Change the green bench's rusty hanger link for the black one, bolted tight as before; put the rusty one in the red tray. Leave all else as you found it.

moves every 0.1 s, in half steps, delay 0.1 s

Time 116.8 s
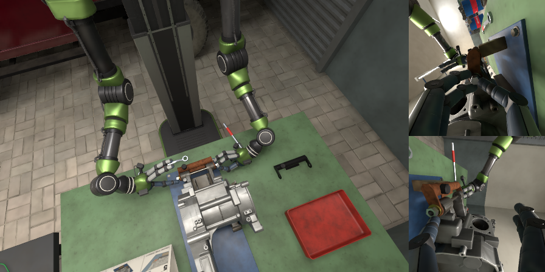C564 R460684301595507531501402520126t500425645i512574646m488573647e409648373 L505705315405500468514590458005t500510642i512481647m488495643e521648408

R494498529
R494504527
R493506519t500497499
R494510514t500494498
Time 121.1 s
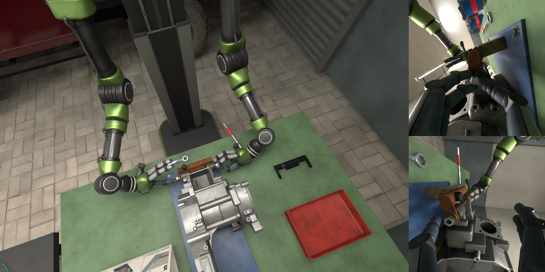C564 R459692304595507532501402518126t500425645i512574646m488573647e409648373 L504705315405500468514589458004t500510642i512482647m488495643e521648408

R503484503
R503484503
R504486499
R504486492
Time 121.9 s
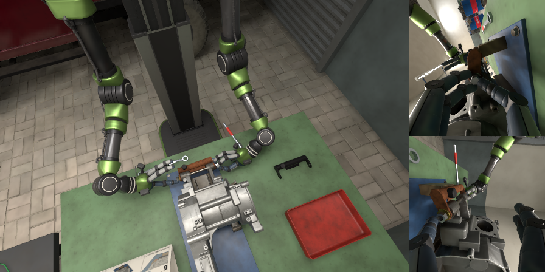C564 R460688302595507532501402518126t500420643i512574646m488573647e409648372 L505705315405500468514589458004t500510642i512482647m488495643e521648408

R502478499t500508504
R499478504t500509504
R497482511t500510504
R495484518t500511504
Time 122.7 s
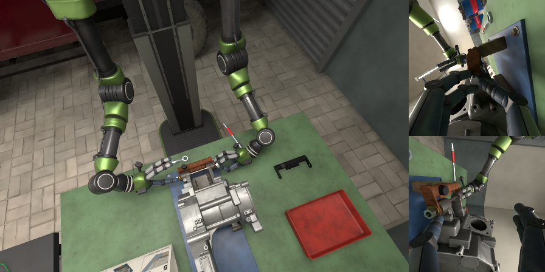C564 R459683303595507532501402521126t500431648i512574646m488573647e409648374 L505705315405500468514589458003t500509641i512481647m488497642e521648408

R493498519t500496498
R494494514t500494497
R489498520t500494498
R485506526
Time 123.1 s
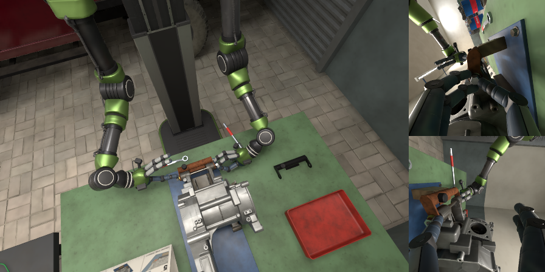C564 R459683306595507532501402518126t500427646i512574646m488573647e409649377 L505705315405500468514589458003t500510641i512481647m488497642e521648408

R487522525
R492534515
R500540500
R504538486
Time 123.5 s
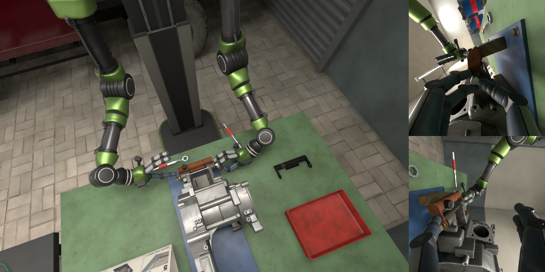C564 R457687309595507532501402518126t500425646i512574646m488573647e409649380 L505705315405500468514589458003t500510642i512482647m488497642e521648408

R507530477
R510522472
R507510477
R505504488
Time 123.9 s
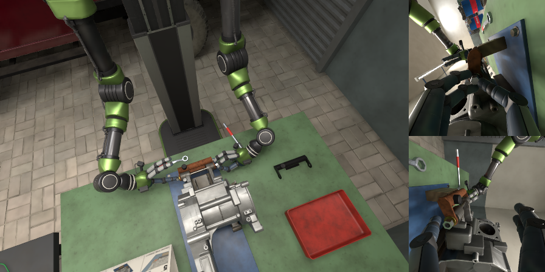C564 R458692305595506532500402518126t500425646i512574646m488573647e409648375 L505705315405500468514589458003t500510641i512482647m488497642e521648408

hold
hold
hold
hold
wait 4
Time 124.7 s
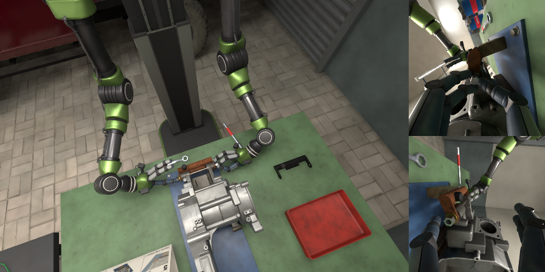C564 R459692304595507532501402518126t500425646i512574646m488573647e409648373 L505705315405500468514589458003t500510642i512482647m488497642e521648408

R494510495508500500500t500506500i500494500m500494500
R492524488518500499500t500512500i500488500m500488500
R487538479531502499500i500488500m500489500
R487544477540502502500t500510499i500489499m500490499
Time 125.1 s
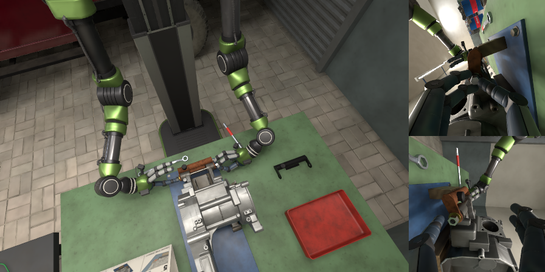C564 R458695303595504532500401512114t500434646i512565647m488564647e409647370 L505705315405500468514589458003t500510642i512482647m488497642e521648408

R491542484555502510500t500510500i500489500m500489500
R496536495564500518500t500511500i500488500m500489500
R501530504568500523500t500511500i500487500m500488500
R502524506563498522500t500510500i500488500m500489500
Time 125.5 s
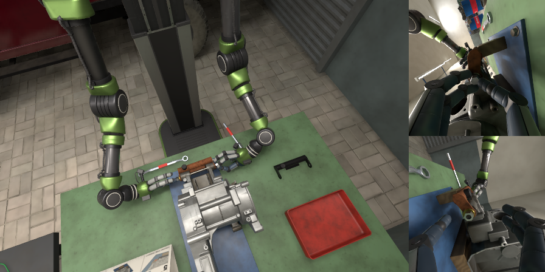C564 R457702300595499532505402481088t500446646i512551647m488552647e408644357 L505705315405500468514589458003t500510641i512482647m488497642e521648408

R502520506554498519500t500510500i500488500m500489500
R501514504542498514500t500511500i500488500m500488500
R501508504526500511500t500511500i500488500m500488500
Rt500511500i500488500m500488500
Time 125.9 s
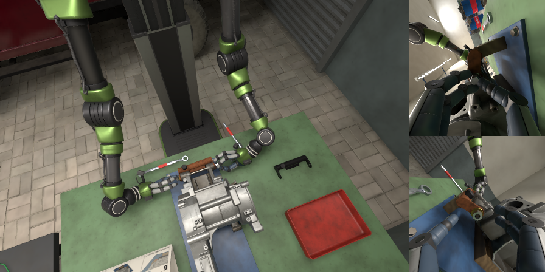C564 R457705300595499532515414452061t500459646i512536647m488538647e408638344 L505705315405500468514589458003t500510641i512482647m488497642e521648408

Rt500512500i500488500m500488500
Rt500512500i500495500m500495500
Rt500506500i500495500m500494500
Rt500502499i500499500m500498500
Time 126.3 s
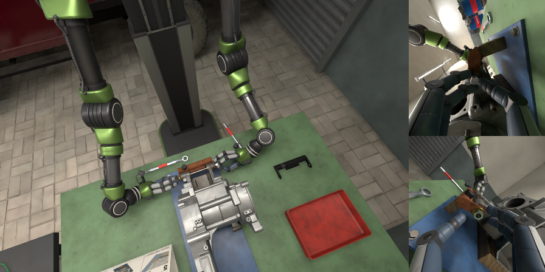C564 R457705300595500532517415449036t500473646i512525647m488527647e408637342 L505705315405500468514589458003t500510642i512482647m488497642e521648408

Rt500506498i500494499m500493499
Rt500502500i500499500m500499500
R501498504t500506499i500496499m500496499
R506498505t500499500i500501500m500501500
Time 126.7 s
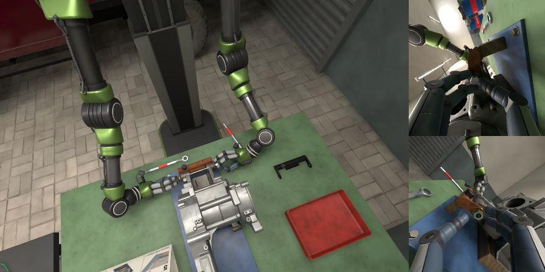C564 R457705300595500532517415449029t500477645i512522646m488522647e408637342 L505705315405500468514589458003t500510642i512482647m488497642e521648408

R511498507t500499500
R513498507
R510498505m500499500 Lt500491497i500516495
Rt500505499i500496499m500496499
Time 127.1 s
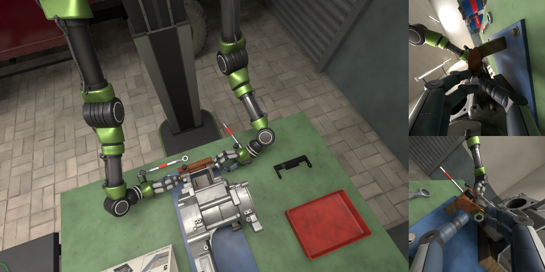C564 R459706301595500532517415449029t500476645i512522646m488523646e409638343 L505705315405500468514589458003t500510642i512482647m488497642e521648408

Rt500502500i500499500m500499500
Rt500505498i500496499m500496499
Rt500500501i500500501m500499501 Lt500490496i500517494m500501500
Rt500502500i500499500m500498500
Rt500507498i500495499m500495499
Rt500500501i500499500m500499500
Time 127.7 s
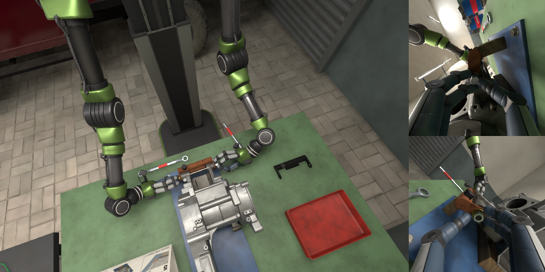C564 R459706301595500532517415449022t500481645i512520646m488519646e409638343 L505705315405500468514589458003t500509642i512482647m488497642e521648408

Rt500503499i500497499m500497499
Rt500497502i500501501m500502501
Rt500503499i500498500m500497500
Rt500500501i500500501m500500501
Rt500502500i500499500m500498500
Rt500507498i500495499m500494498
Rt500509497i500493498m500492498
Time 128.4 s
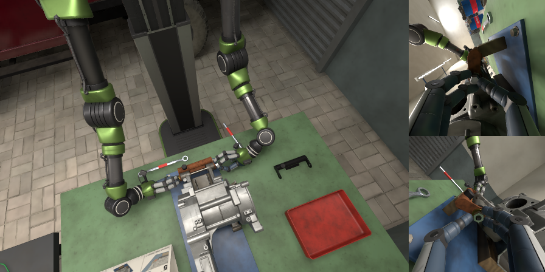C564 R459706301595500532517415449016t500484645i512517646m488516646e409638343 L505705315405500468514589458003t500509642i512482647m488497642e521648408

Rt500512495i500491497m500490496
Rt500506498i500496499m500494498
Rt500506498i500496499m500493498
R499498503486500496500m500494498
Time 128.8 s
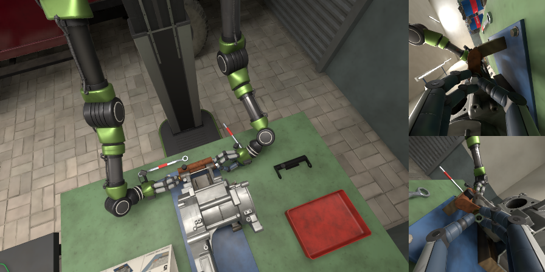C564 R459706301595500532517415449008t500488644i512513645m488513646e409638343 L505705315405500468514589458003t500509642i512482647m488497642e521648408

R499498503460500485500
R499498503434500476500t500507498i500496499m500494498
R499498503418500471500 Lt500489495
R499498503411500471500t500508497i500495499m500493498
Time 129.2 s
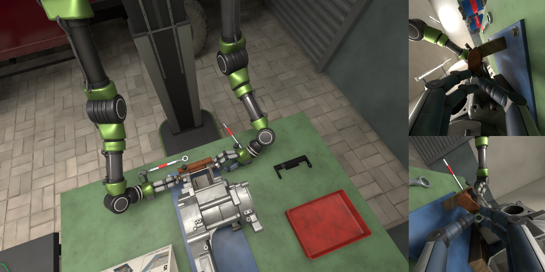C564 R459706301595499532509405470008t500488644i512512645m488513646e409640348 L505705315405500468514589458003t500509642i512482647m488497642e521648408

R498498501410502471500t500510496i500494498m500491497
R498498501410502471500t500511495i500492497m500490497
R498498501411502471500
R498498501423502474500t500512495i500492497
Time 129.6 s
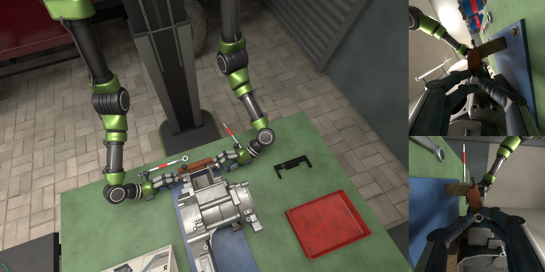C564 R459706300595500532493403521007t500488644i512511645m488512646e408645360 L505705315405500468514589458003t500509642i512482647m488497642e521648408

R496498501450502482500m500490496
R494498502
hold
hold
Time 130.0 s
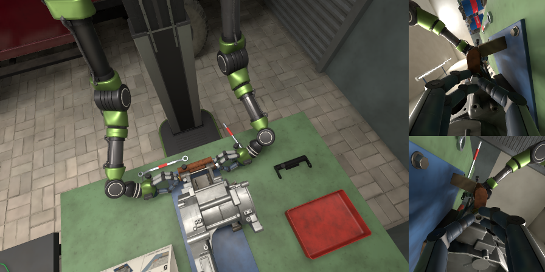C564 R459706300595499532484413547007t500488644i512511645m488512646e408646365 L505705315405500468514589458003t500509642i512481648m488497642e521648408

hold
R496498501500500500500
hold
hold
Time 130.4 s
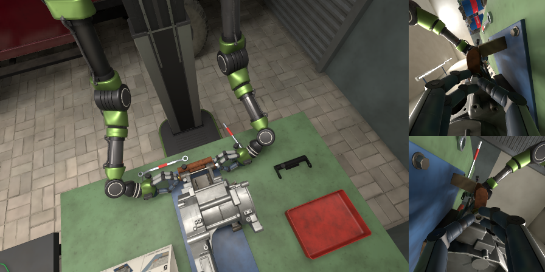C564 R459706300595499532484413547007t500488644i512511645m488512646e408646365 L505705315405500468514589458003t500509643i512481648m488497642e521648408

hold
hold
hold
hold
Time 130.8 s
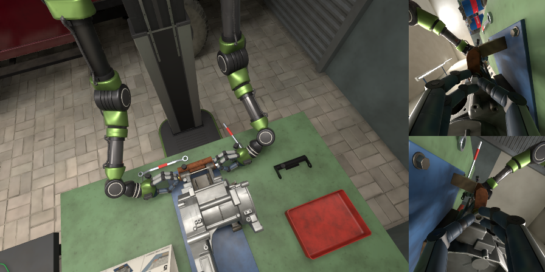C564 R459706300595500532484413547007t500488644i512511645m488512646e408646365 L505705315405500468514589458003t500509643i512481648m488497642e521648408

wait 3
R499498503t500508497i500495498m500494498
R501498504t500501500i500499500m500499500
Rt500499500i500501500m500501500
R501498504t500498500i500503500m500503500
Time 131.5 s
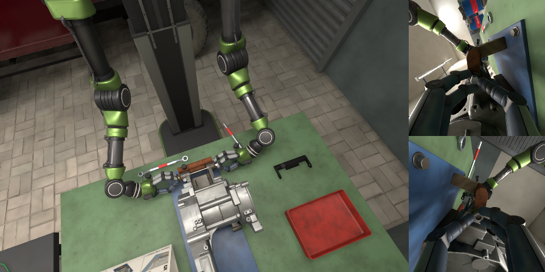C564 R459706300595500532484413547008t500487645i512512646m488512646e408646365 L505705315405500468514589458003t500509643i512481648m488498642e521648408

Rt500497500i500504500m500504500
Rt500494500i500507500m500507500
Rt500491500i500508501m500509500
Ri500507501m500507500 Lt500488494i500518494m500499501
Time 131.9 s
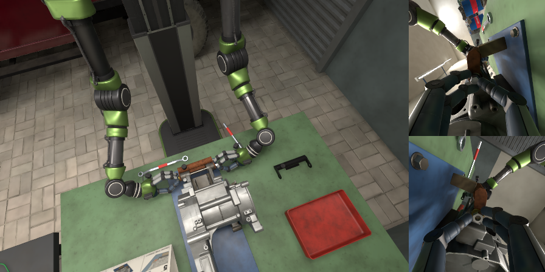C564 R459706300595499532484413547018t500482645i512517646m488518646e408646365 L505705315405500468514589458003t500509643i512481648m488498642e521648408

hold
Rm500501500
hold
Ri500501500
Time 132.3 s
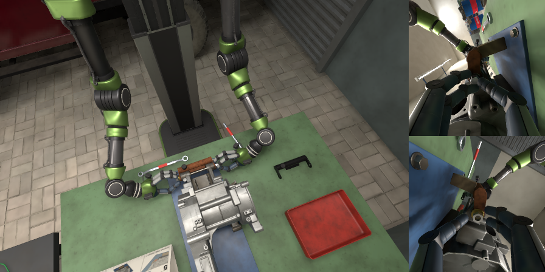C564 R459706300595499532484413547030t500476645i512522646m488523646e408646365 L505705315405500468514589458002t500509642i512482648m488498642e521648408

hold
hold
R499498503526500509500
R499498504553500517500
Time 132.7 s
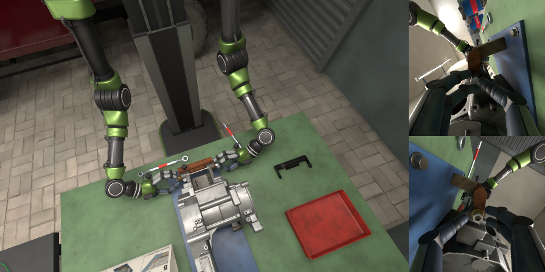C564 R459706300595499532484413547030t500476645i512523646m488523646e408646365 L505705315405500468514589458002t500509642i512482648m488498642e521648408

R499498504584498528500
R499498504600498534500
R499498503604498537500
R497498503599498534500
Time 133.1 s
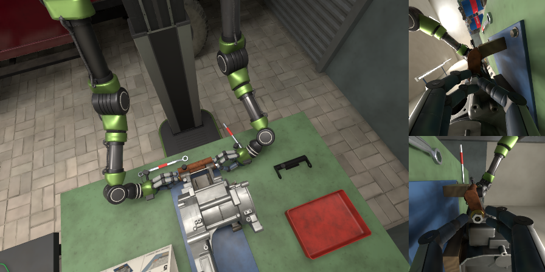C564 R459705301595499532498400502030t500476645i512523646m488523646e408645360 L505705315405500468514589458002t500509642i512482648m488498642e521648408

R497498505582498529500
R497498505565498522500t500503500i500496500m500497500
R499498504540498515500m500496500
Rt500503500m500496500
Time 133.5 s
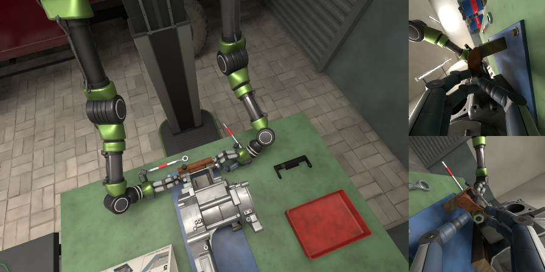C564 R459706301595499532514411457027t500477645i512521646m488522646e409640348 L505705315405500468514589458002t500509642i512482648m488498642e521648408

Rt500501500m500499500
Rt500505499i500495499m500496499
R499498503500500500500t500501500i500499500m500499500
Rt500506499i500495499m500495499
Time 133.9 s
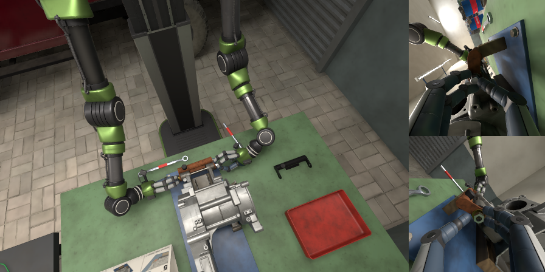C564 R459706301595500532516413453020t500481644i512517646m488518646e409638344 L505705315405500468514589458002t500509642i512482648m488498642e521648408

Rt500500501i500499500m500499500
Rt500504499i500496499m500496499 Lt500487493i500519493m500498501
Rt500507497i500494498m500494498
Rt500511495i500491497m500491497
hold
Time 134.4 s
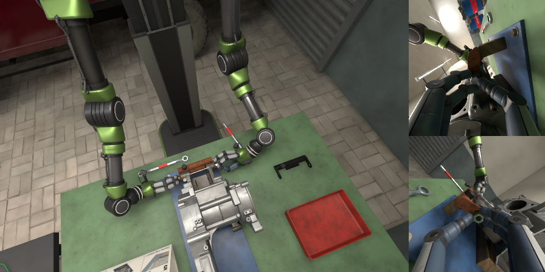C564 R459706301595500532516414452010t500487643i512512645m488516645e409638344 L505705315405500468514589458002t500509642i512482648m488498642e521648408

Rt500504499i500497499m500494498
hold
R499498503495500497500m500494498
R499498503472500490500
R498498501444500480500
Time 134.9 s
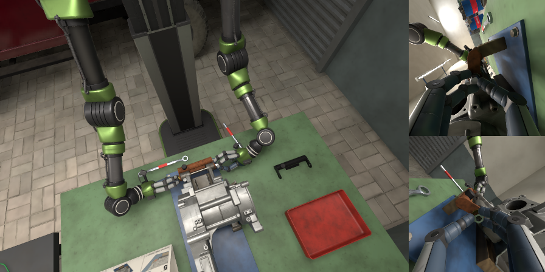C564 R459706301595500532516413453009t500487643i512511645m488515645e409638344 L505705315405500468514589458002t500509642i512482648m488498642e521648408

R498498501423500474500
R498498501413502470500t500505498i500496499m500493498
R498498501411502471500t500507498i500495499m500492498
R498498501411502471500t500509497i500494498m500491497
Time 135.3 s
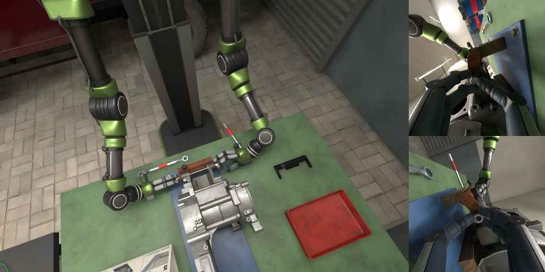C564 R459706301595499533504401487009t500487643i512511645m488515645e408643354 L505705315405500468514589458002t500509642i512482648m488497642e521648408

R498498501411502471500t500509496
R498498501416502472500t500511496i500494498m500490497 Lt500487494m500498502
R496498499439502479500
R496498499465502488500
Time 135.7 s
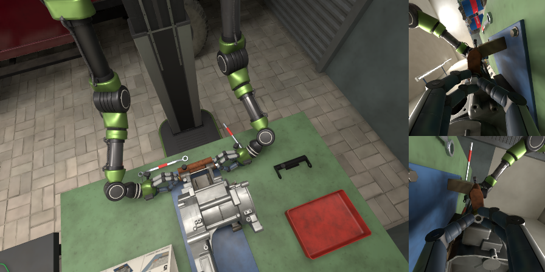C564 R459706300595500532487408537008t500487643i512510645m488514646e408646364 L505705315405500468514589458002t500509642i512482648m488497642e521648408

hold
Rt500506498i500497499m500493497
R497498503500500500500
hold
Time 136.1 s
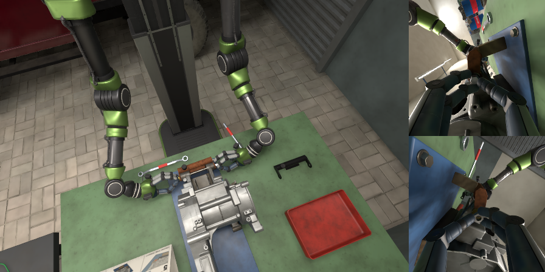C564 R459706300595500532483415550007t500488643i512510645m488514646e408646365 L505705315405500468514589458002t500509642i512482648m488498642e521648408

hold
hold
hold
hold
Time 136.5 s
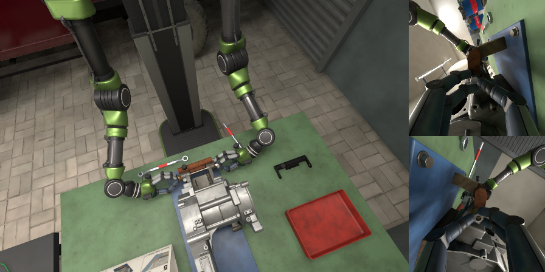C564 R459706300595500532483415550008t500487644i512510645m488514646e408646366 L505705315405500468514589458002t500509642i512482648m488498642e521648408

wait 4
R503498501t500504498i500498499m500496498
R505498503t500501500i500499500m500499500
Rt500499500i500501500m500501500
Rt500498500i500503500m500502500
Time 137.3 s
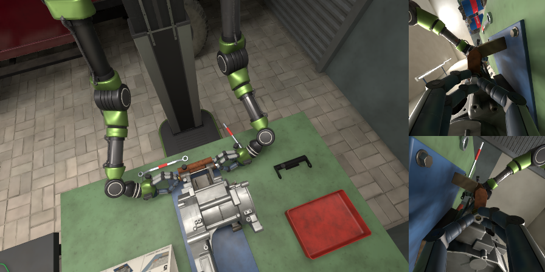C564 R459706300595500532483415550009t500487644i512510645m488515646e408646365 L505705315405500468514589458002t500509642i512482648m488498643e521648408

Rt500497500i500504500m500503500 Lt500487493m500496502
Rt500494500i500508500m500506500
Rt500492501i500510501m500507500
Rm500505500
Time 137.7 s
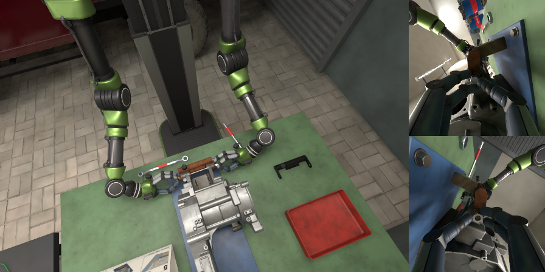C564 R459706300595500532483415550019t500482644i512516645m488519646e408646366 L505705315405500468514589458002t500509642i512482648m488498643e521648408

Rt500496501
hold
hold
R499498504526500509500t500499500
